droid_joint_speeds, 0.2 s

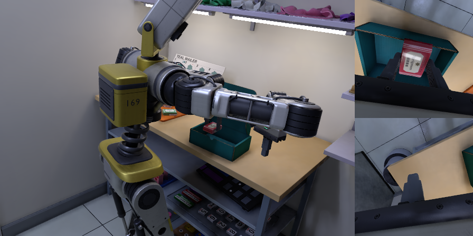R joints 94 62 -104 116 -93 80 -126, 390 -261 132, 0 0 -100, 0 100 0, 0. L joints 71 20 -82 111 -114 100 -75, 372 27 122, 13 5 -99, -29 96 1, 51. Torso joints 452. Base. Camera -428 -861 660, 52 76 -40, 84 -54 8

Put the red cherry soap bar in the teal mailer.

[0.00, -0.01, 0.00, 0.00, 0.00, 0.00, 0.01, 1.00, 0.05, -0.38, 0.00, -0.49, -0.01, -0.06, -0.04, 0.59, 0.000, 0.000, 0.000, 0.00]
